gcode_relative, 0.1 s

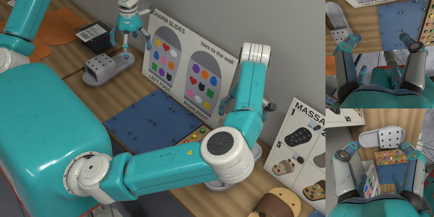R 495 -320 244, 0 0 -100, -65 76 0, 106, tips 0 -61 124, 58 0 124, 0 58 124, -58 0 124. L 410 114 280, 0 0 -100, 65 -76 0, 105, tips 0 61 124, 58 0 124, 0 -58 124, -58 0 124. Base. Camera -150 -773 1075, 42 54 -73, 78 -62 -1

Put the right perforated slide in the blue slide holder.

T1 G91 G1 X-1.3 Y0.3 Z-3.2 A0.0 B0.0 C4.3 S111.9
T2 G91 G1 X-0.8 Y6.5 Z-4.9 A0.0 B0.0 C4.5 S112.0
